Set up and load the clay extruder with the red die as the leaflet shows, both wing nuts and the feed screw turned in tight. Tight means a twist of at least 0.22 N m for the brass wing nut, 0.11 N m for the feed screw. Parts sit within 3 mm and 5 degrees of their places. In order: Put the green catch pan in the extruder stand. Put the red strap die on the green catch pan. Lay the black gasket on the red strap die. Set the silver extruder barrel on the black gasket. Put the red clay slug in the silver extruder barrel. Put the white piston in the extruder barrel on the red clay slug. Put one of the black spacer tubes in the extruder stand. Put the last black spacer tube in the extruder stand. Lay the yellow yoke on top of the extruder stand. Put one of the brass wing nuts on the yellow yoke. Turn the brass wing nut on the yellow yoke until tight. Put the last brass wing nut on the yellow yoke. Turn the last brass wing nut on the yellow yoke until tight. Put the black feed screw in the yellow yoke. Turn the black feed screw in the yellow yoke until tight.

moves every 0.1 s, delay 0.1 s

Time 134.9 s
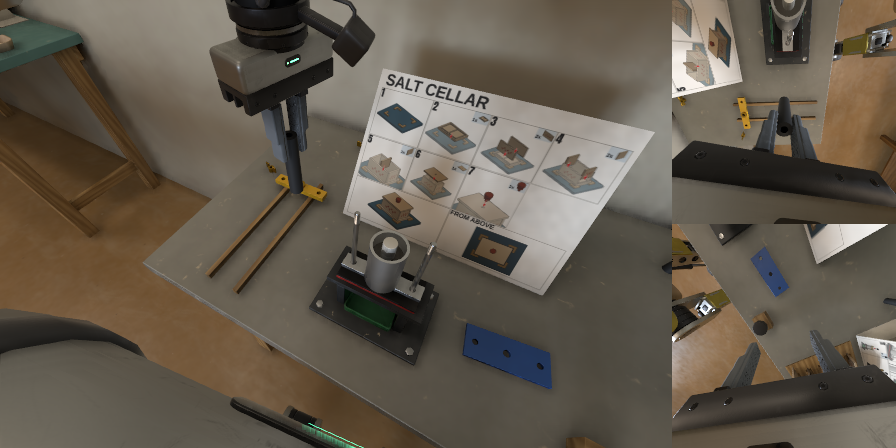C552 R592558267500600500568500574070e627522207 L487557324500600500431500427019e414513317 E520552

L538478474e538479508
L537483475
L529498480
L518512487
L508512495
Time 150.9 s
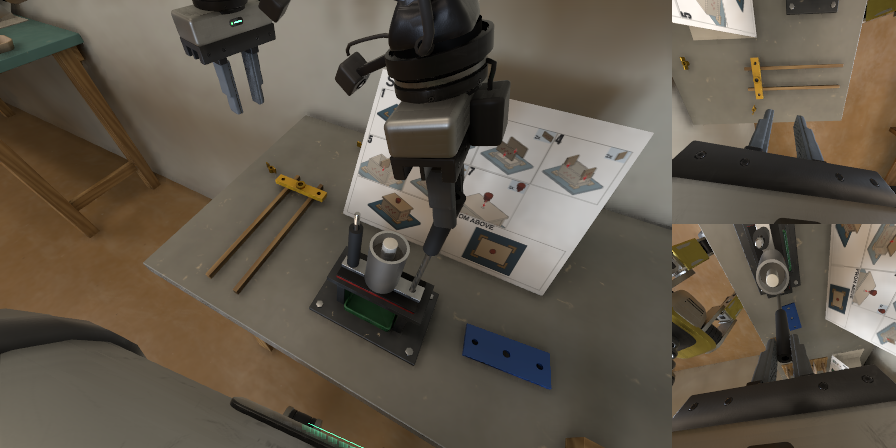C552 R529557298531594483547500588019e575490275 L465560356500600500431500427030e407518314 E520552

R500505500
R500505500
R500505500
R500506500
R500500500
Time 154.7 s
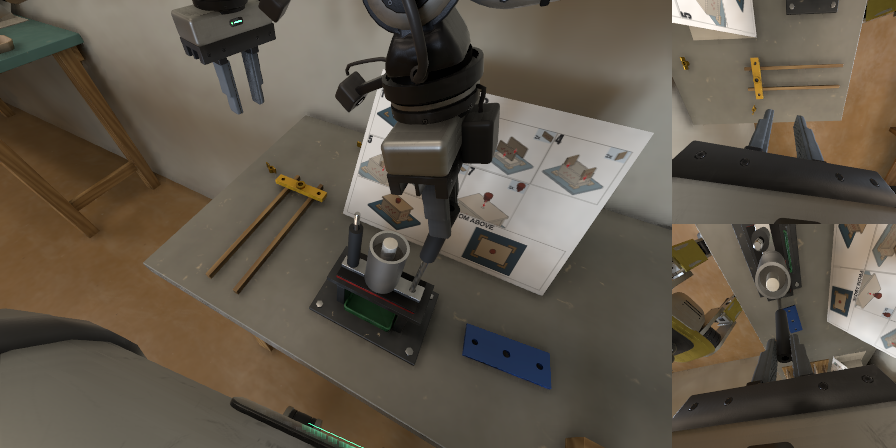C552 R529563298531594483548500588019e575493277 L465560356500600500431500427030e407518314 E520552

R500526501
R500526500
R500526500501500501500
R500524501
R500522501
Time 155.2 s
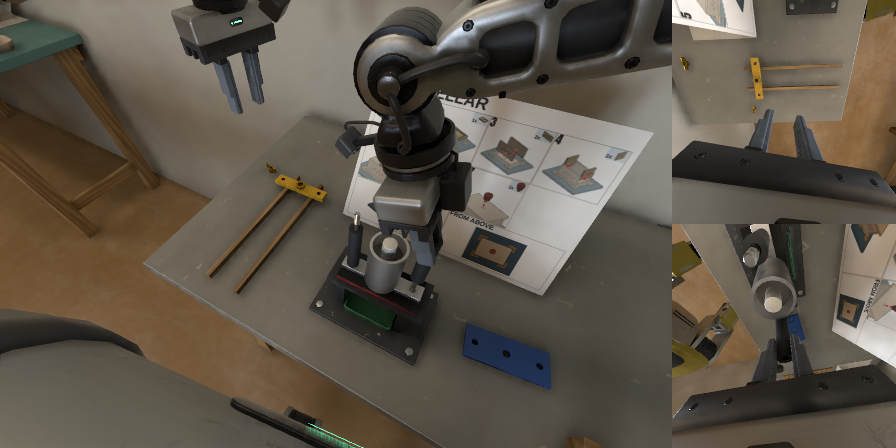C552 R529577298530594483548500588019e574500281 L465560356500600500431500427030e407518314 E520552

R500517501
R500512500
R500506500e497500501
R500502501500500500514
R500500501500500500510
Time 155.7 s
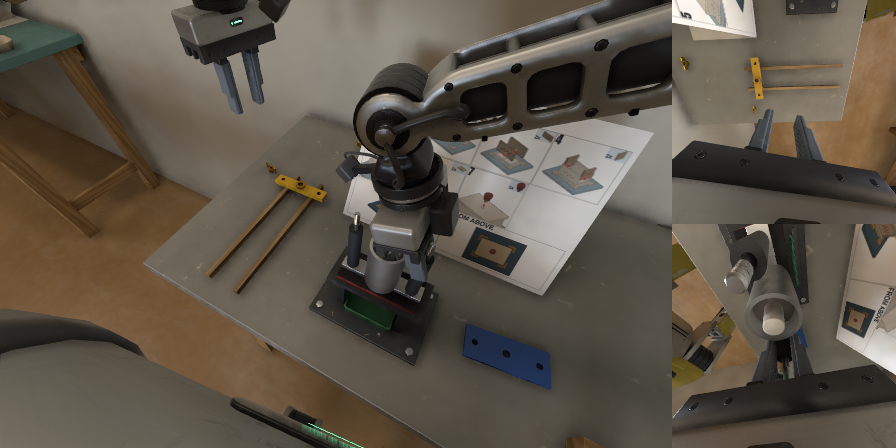C552 R529585298530594484548500588019e573504283 L465560356500600500431500427030e407518314 E520552

hold
hold
R500500499
hold
hold
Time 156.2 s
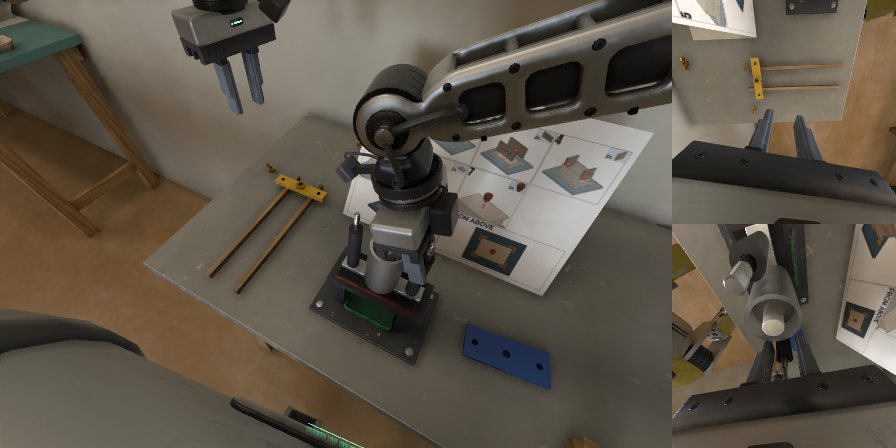C552 R529586298530594484548500588029e573504283 L465561356500600500431500427030e407518314 E520552

R500484500 L506510509500499500503
R500468500 L513521517500497500507
R502457500 L516532520500495500500
R507453497 L516540521500494500505
R519458490 L514544520500493500500
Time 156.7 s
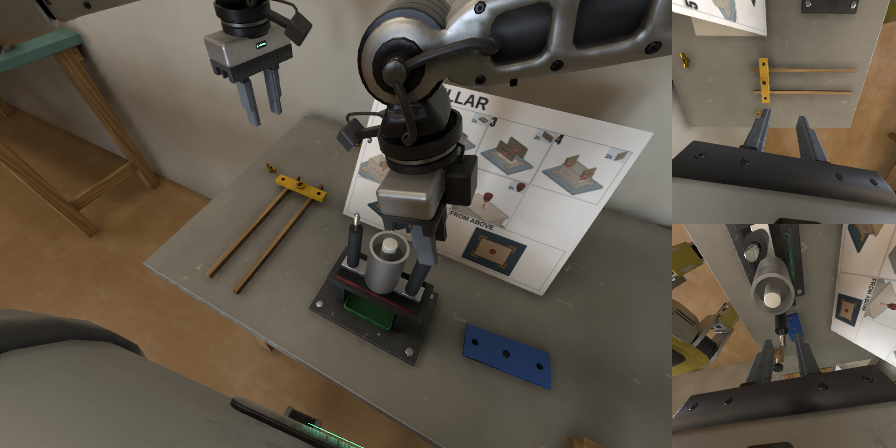C552 R529571298530594484548500588029e575498279 L470571363500600500435500424042e413520318 E520552

R533467484 L513546518501493500505
R542476480 L513547516501493500500
R545483478e539490466 L511547514501493500504
R546487477 L508548511501493500500
R547490477 L506548508501493500500
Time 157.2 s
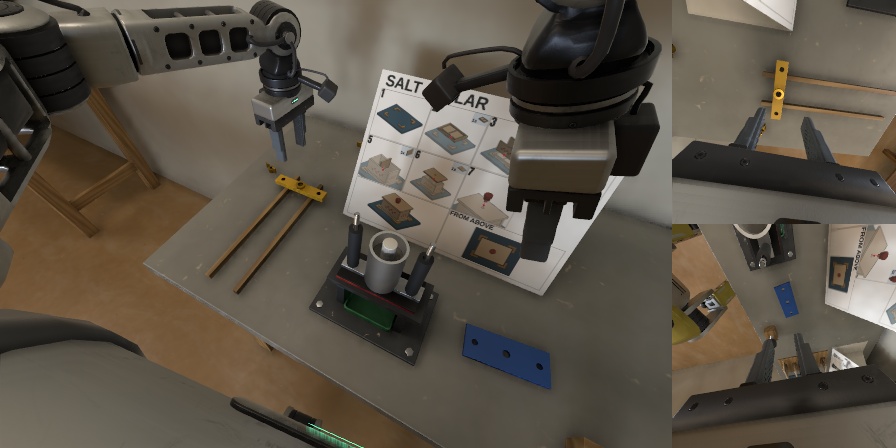C552 R549556288530594484547500588029e593489264 L477597372499600500446499416051e424530323 E520552

R548493477 L504541505500495499500
R548495477 L502532503500497499500
R548496476e532512454 L501517501
R548499476e528515453 L500505500
R548504477
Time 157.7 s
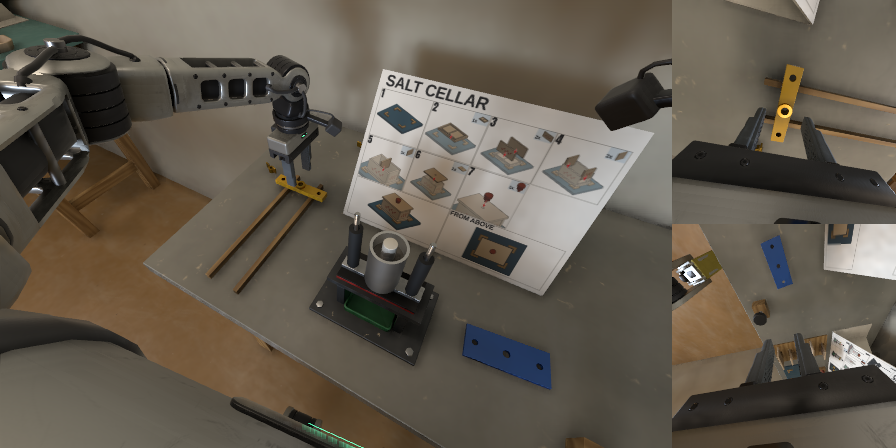C552 R576552275529594484547500588029e613493241 L478614374500600499452500412051e430540324 E520552

R545509478
R535516483
R523520489
R511514495
hold
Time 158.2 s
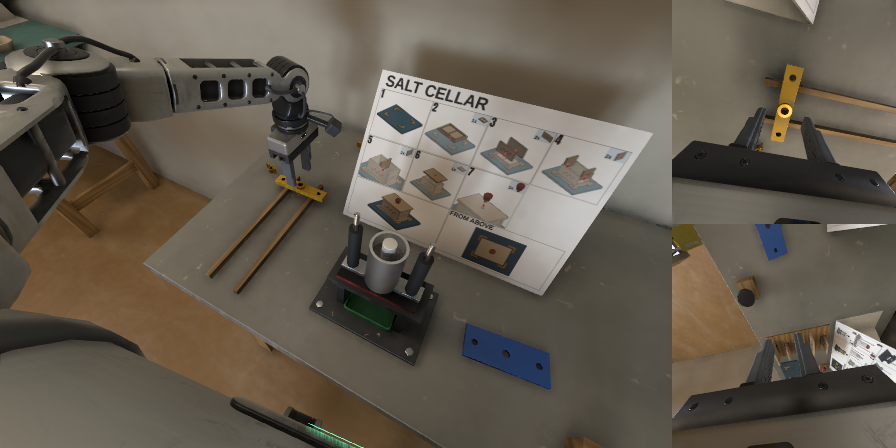C552 R594559266529594484548500588029e624506220 L478614374500600500452500412051e430540324 E520552

hold
R500500500
L500502500
L500511499
L501520498500499500500
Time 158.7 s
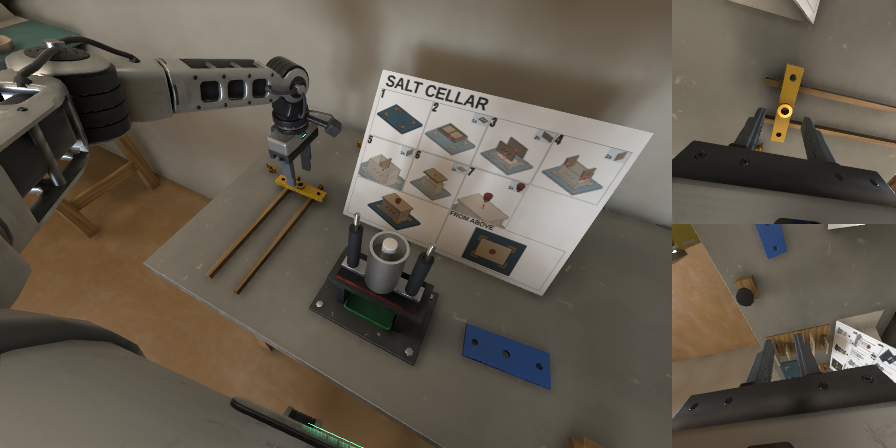C552 R595560266530594484547500588029e624507220 L478615374500600500452500412051e430540324 E520552

L500523498
L500521500
L500513500
hold
hold
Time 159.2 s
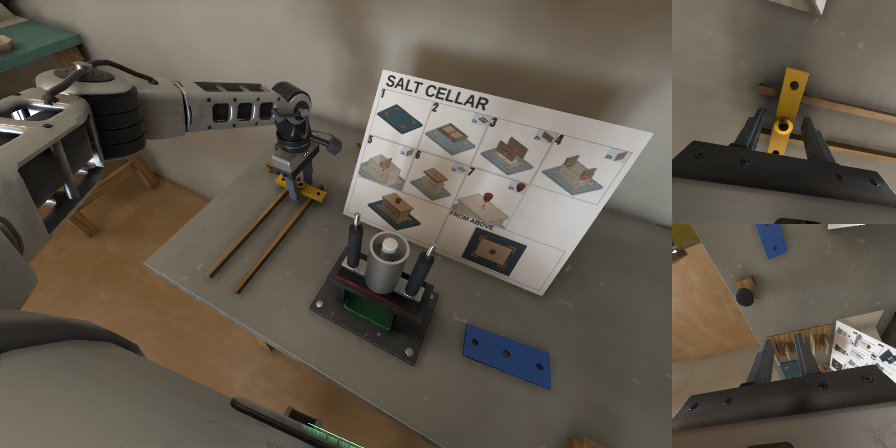C552 R595560266530594484548500588029e624507220 L479624373500600500453500412051e432545324 E520552

L499499500500500501460
L500500500500500501460
L500500500500500500471
hold
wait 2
L503485498
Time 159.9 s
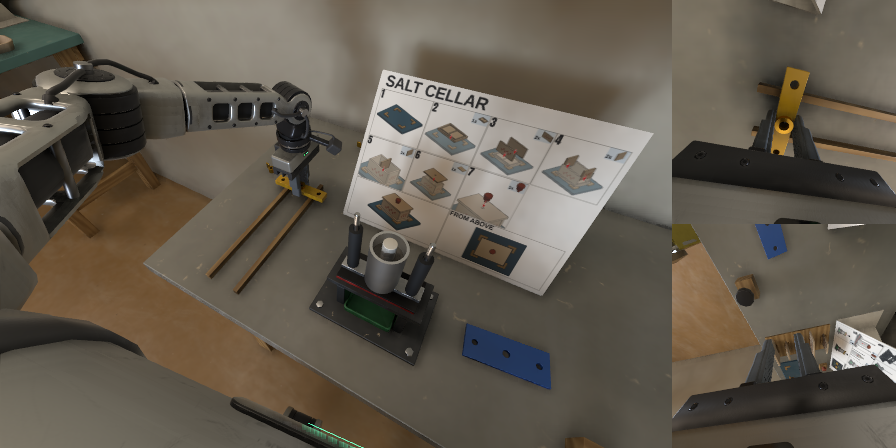C552 R595560266530594484548500588029e624507220 L478624373500600500453499412024e433545324 E520552

L507470495e493482502
L516461488
L523459480
L526460475
L527464472
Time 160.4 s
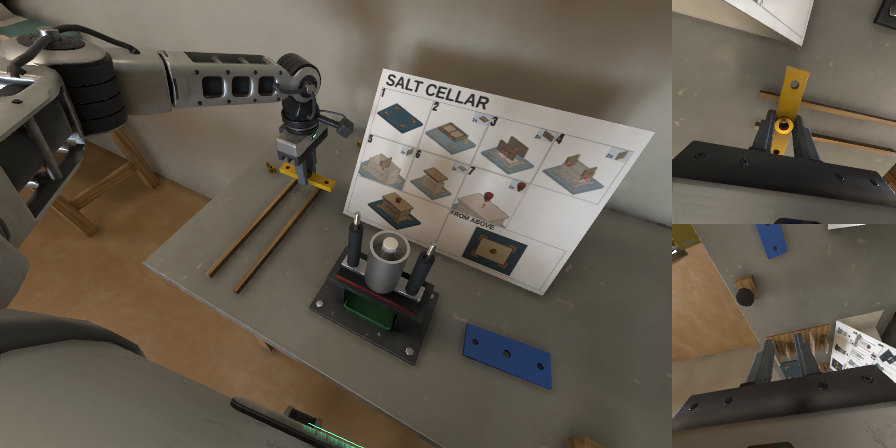C552 R595559266530594484548500588029e624507220 L485609368500600500453500412024e430536324 E520552

L527466469
L527467468
L525468466
L524469465
L523469463
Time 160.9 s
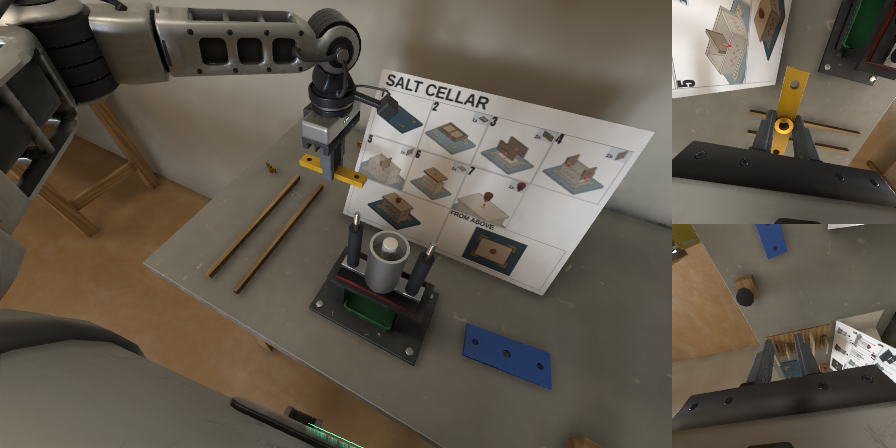C552 R595559266530594484548500588029e624507220 L499590351500600500453500412024e432528325 E520552

L521470462
L520471461
L519472460e516483501
L518474458e517482500
L515476456e517483499
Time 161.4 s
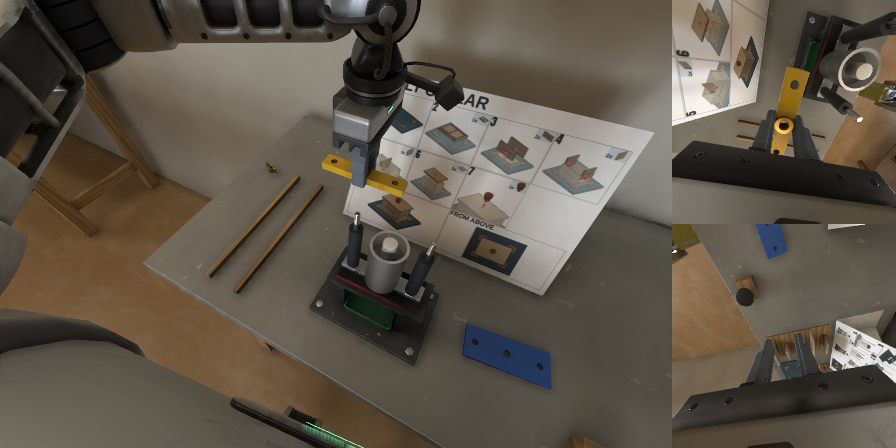C552 R595560266530594484547500588029e624507220 L511574330500600500453500412024e439520326 E520552

L513480454
L511485456
L507500466
L504512479
L501511490
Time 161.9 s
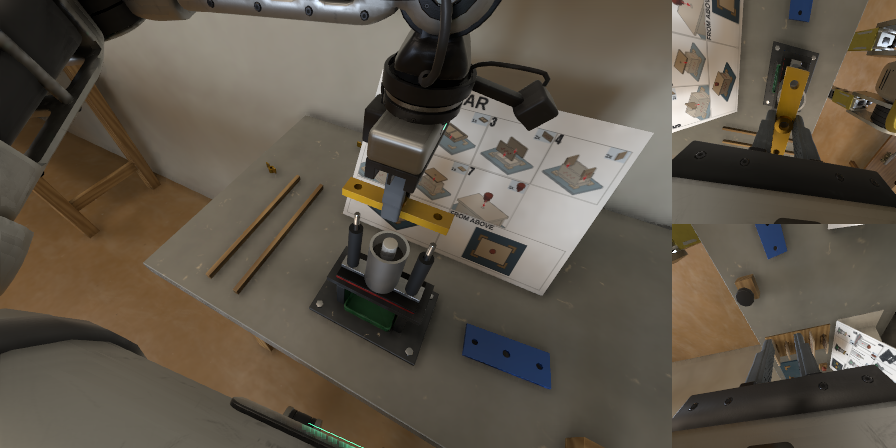C552 R595560266530594484548500588029e624507220 L518566307500600500453500412024e448514326 E520552

L500504498
hold
hold
L500499500
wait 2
L500500500
L499502499
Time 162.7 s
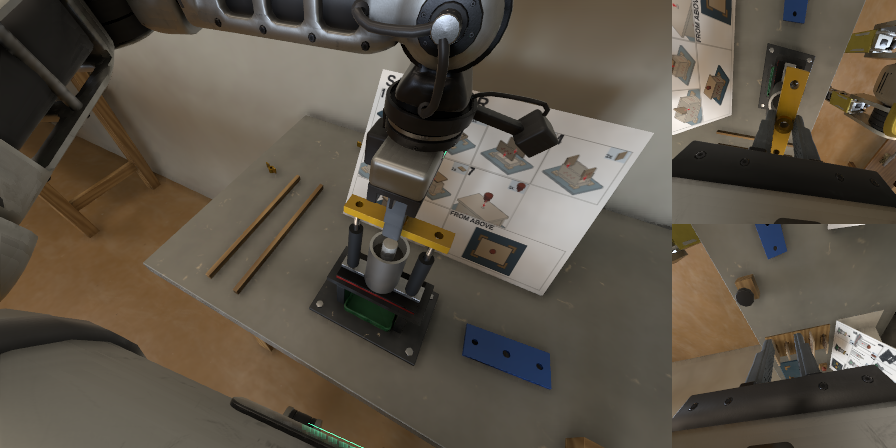C552 R595560266530594484548500588029e624507220 L518569304500600500453500412024e449515326 E520552

L499504499
L499504500
L500504500
L500504500
L500505500
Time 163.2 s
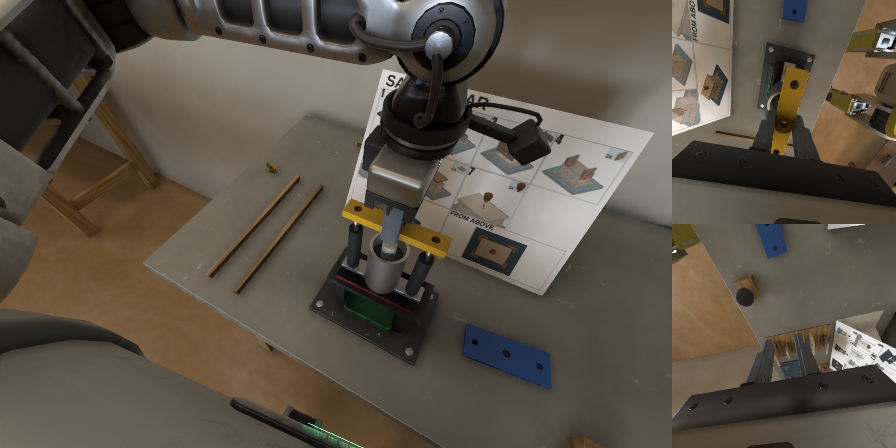C552 R595560266530594484548500588029e624507220 L518572304500600500453500412024e449516326 E520552

L500505500
L500504500
L500504500
L500504500
L500504500
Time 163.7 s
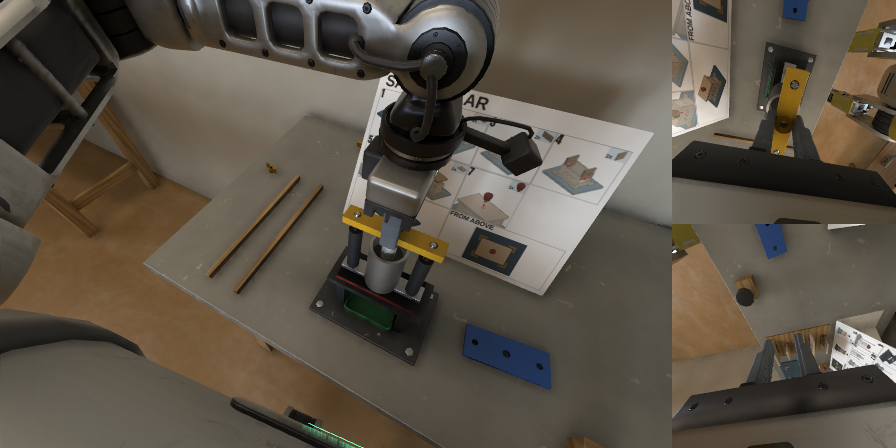C552 R595560266530594484548500588029e624507220 L518575304500600500453499412024e449518327 E520552

L500504500
L500504500
L500503499
hold
L500500500
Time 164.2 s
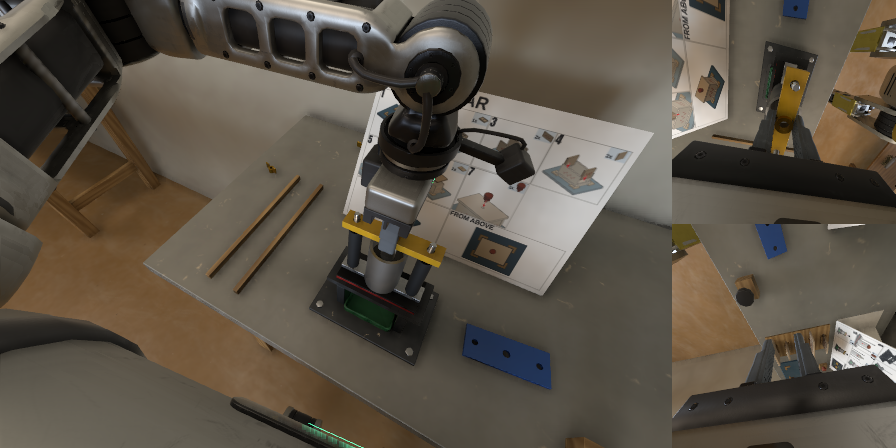C552 R595560266530594484548500588029e624507220 L518577304500600500453499412024e449519327 E520552

hold
hold
L500502500500500500506
L500504500
L500503500
L500501500500500500514
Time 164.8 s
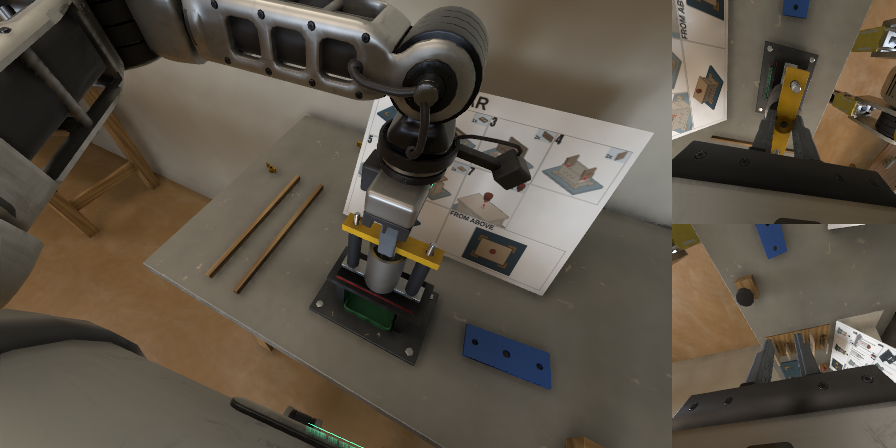C552 R595560266530594484548500588029e624507220 L518579304500600500453499412024e449520327 E520552

hold
hold
hold
L500485500
L498469500
L488461502
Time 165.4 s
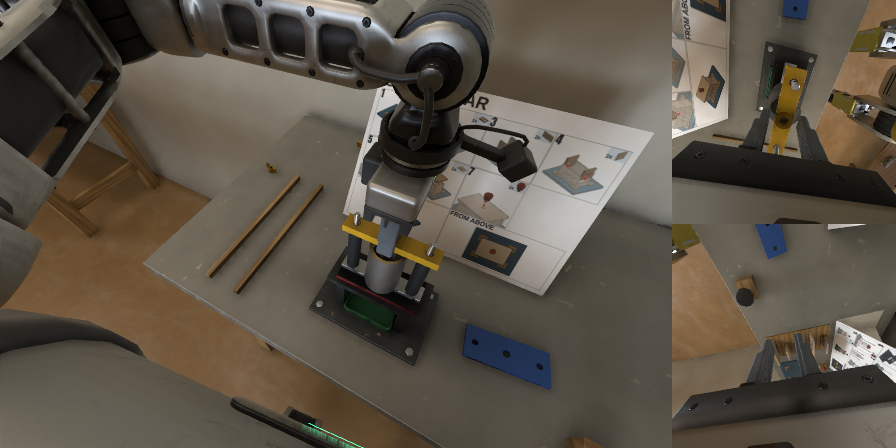C552 R595560266530594484548500588029e624507220 L518574304500600500453500412038e449519327 E520552

L477460505
L465467508
R500500500 L456476510e454491491
L451482510e449495487
L450486510
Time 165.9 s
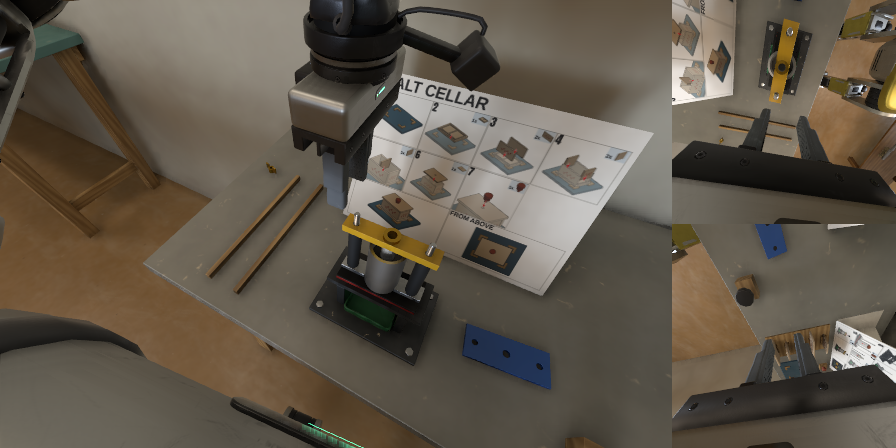C552 R595560266530594484548500588029e624507220 L500556308500600500453500412038e433511324 E520552

L450489511
L449491512
L448494511
L448497511
L449502512
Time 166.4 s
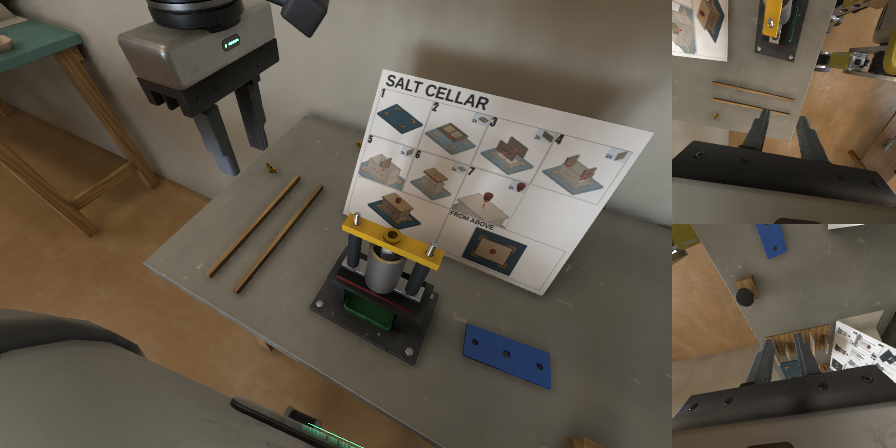C552 R595560266530594484548500588029e624507220 L472551314500600500453500412038e405515312 E520552

L451508511
L462515508
L476519505
L489513503
L496505501
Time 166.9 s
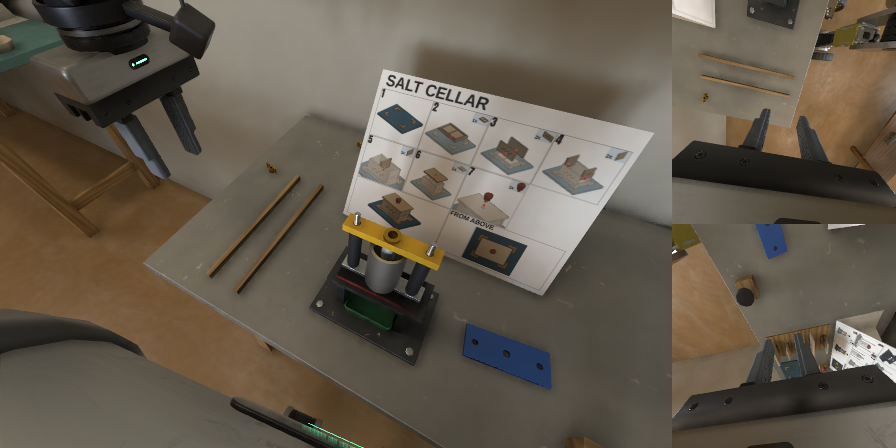C552 R595560266530594484548500588029e625507220 L452557318500600499453500412038e387523295 E520552

hold
hold
hold
B500500497
B500500491
B499500484
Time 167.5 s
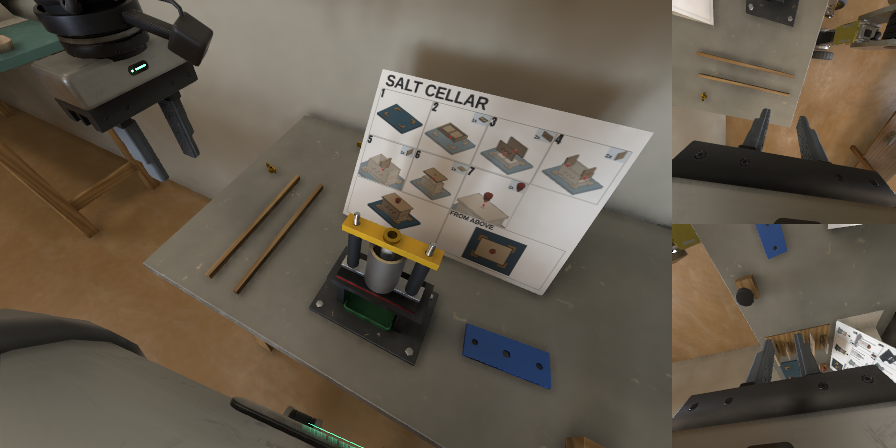C552 R595560266530594484548500588029e624507220 L451558318500600500453499412038e387523294 E520552

B498500478
L501499500 B498500471
B498500465
R501500500 B498500460
B498500455
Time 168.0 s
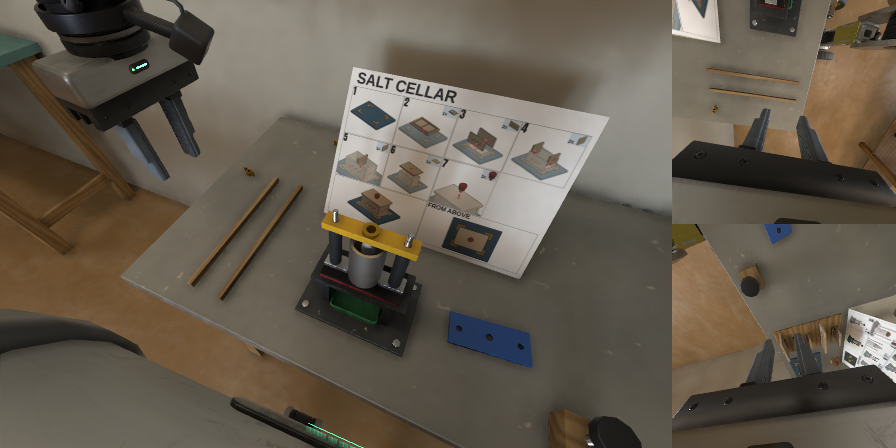C552 R595560266530594484548500588029e624507220 L452558318500600500453499412038e387523294 E520552

R500500499 B498500449
B497500443
B496500439
L501500500 B496500435
B496501431
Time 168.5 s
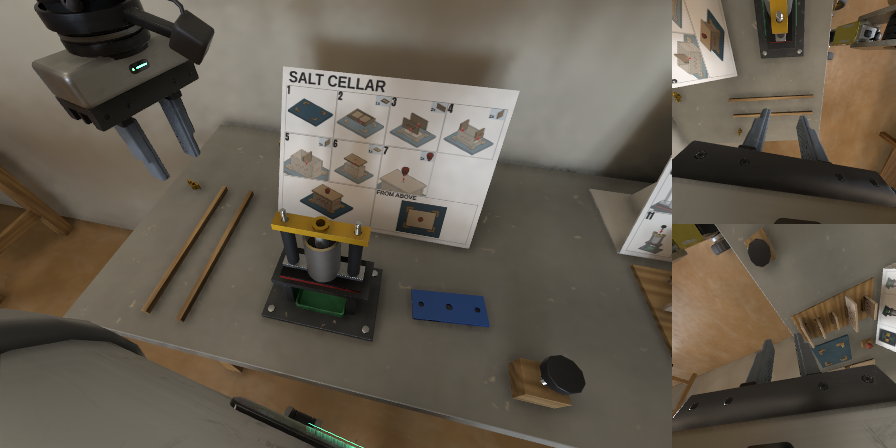C552 R595560266530594484548500588029e624507219 L452558318500600499453499412038e387523294 E520552

B496501428
B496500425
B496500422
B496500420
B496501419
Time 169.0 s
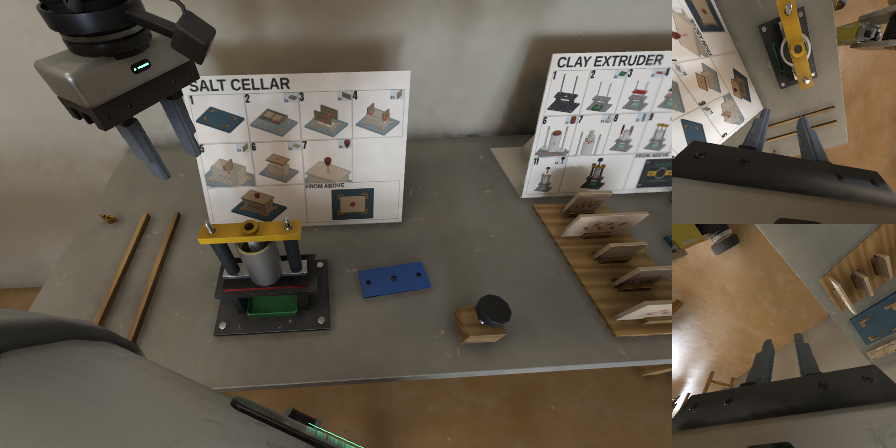C552 R595560266530594484547500588029e624507219 L452558318500600499453499412038e387523295 E520552

B496501418
B496500417
B495500417
R501500499 B495500418
B496500419
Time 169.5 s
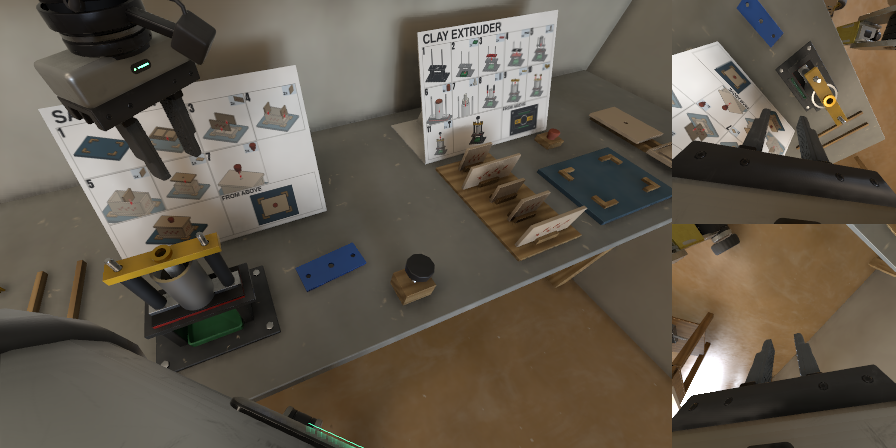C552 R595560266530594484547500588029e624507219 L452558318500600499453499412038e387523295 E520552

B496500421
R500500501 B496501423
B496501425
B496500427
B496500431
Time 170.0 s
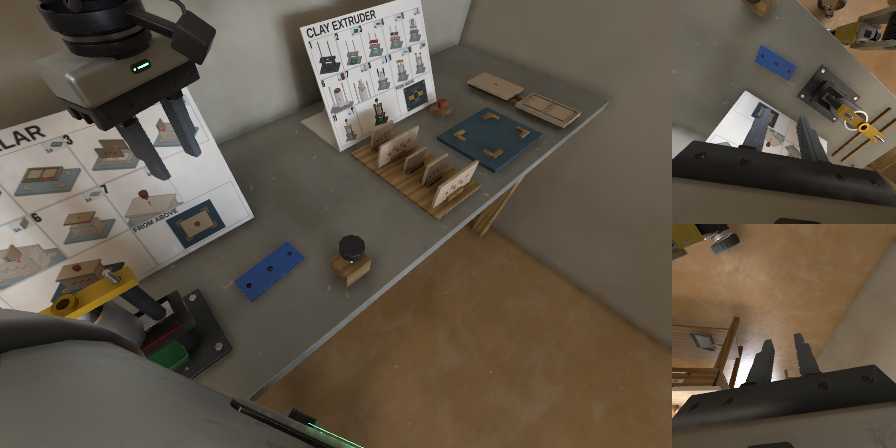C552 R595559266530594484547500588029e625508219 L452558318500600499453499412038e387523295 E520552

B496500435
B497500440
B497500445
B497500449
B498500454
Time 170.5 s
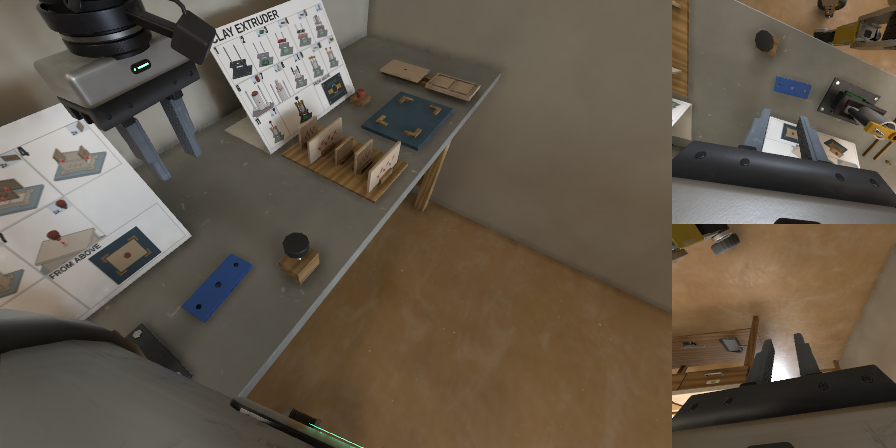C552 R595560266530594484547500588029e625508219 L452558318500600499453499412038e387523295 E520552

L499500499 B498500460
R500500501 B498500466
R499500501 B498500472
B499500478
B499500485
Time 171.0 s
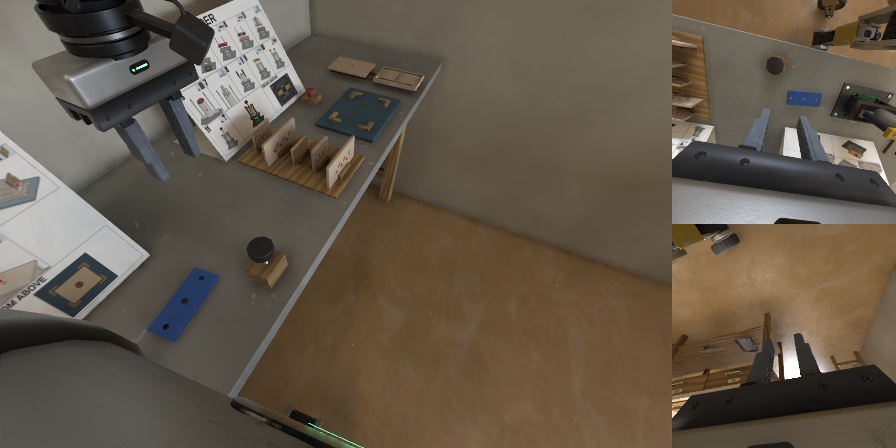C552 R595560266530594484547500588029e624507219 L452558318500600500453499412038e387523295 E520552

R500500501 L499500500 B500500491
L499500500 B498500494
B489501487
B474501471
L500499498 B460502454
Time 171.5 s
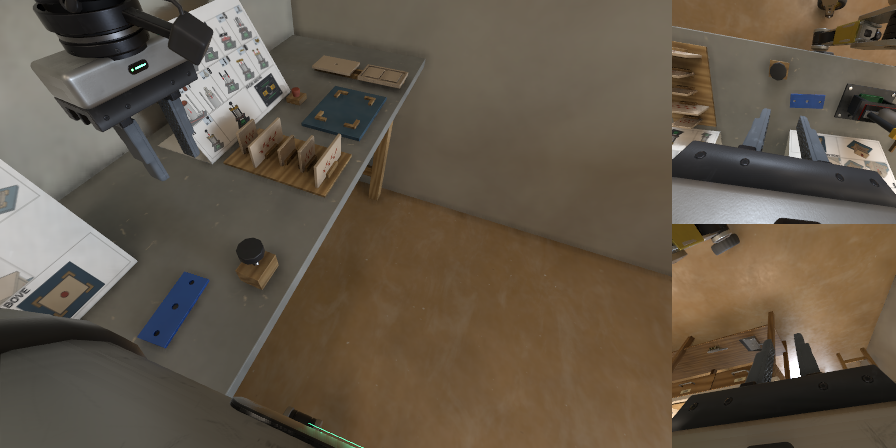C552 R595560266530594483548500588029e624507219 L451558318500600499453499412038e387523293 E520552

R500499496 B451502442
B448503439
R500500499 L500500500 B451503442
B460502452
B473501468
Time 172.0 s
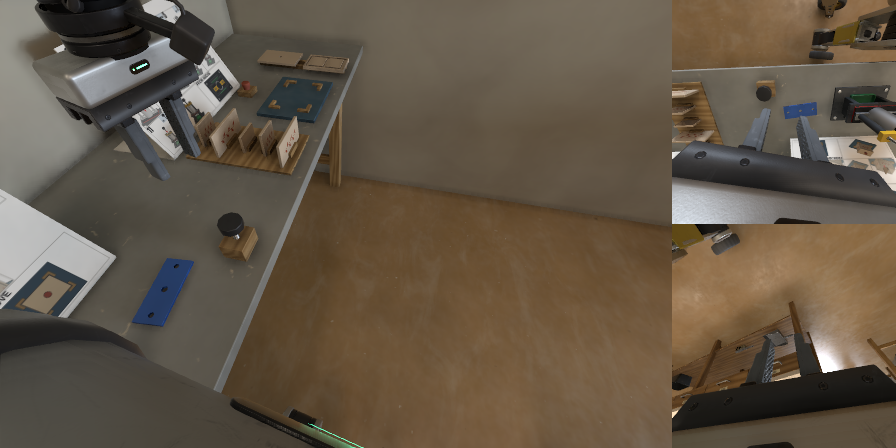C552 R595560266530594484547500588029e624508220 L452558318500600500453499412038e387523295 E520552

R500500503 B488500487
R500500504 L499501502 B493500506
B485500524
R499500500 B470499540
L498499496 B457498553
